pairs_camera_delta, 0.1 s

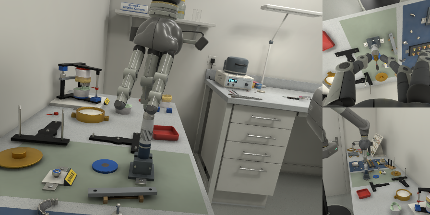R -23 -16 584, -15 97 19, -20 16 -97, 21, tips 0 -23 176, 30 120 161, 0 21 178, -30 116 165. Camera 1181, 13 -96 -26

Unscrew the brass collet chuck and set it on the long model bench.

position x=+0 y=+0 z=+0 rotation rx=-3.5 ry=+23.3 rz=+6.8 grip=+1 thumb thumb_x=+0 thumb_y=+0 thumb_z=+0 index index_x=+0 index_y=+4 index_z=-3 middle middle_x=+0 middle_y=-1 middle_z=+0 ring ring_x=+0 ring_y=+9 ring_z=-8
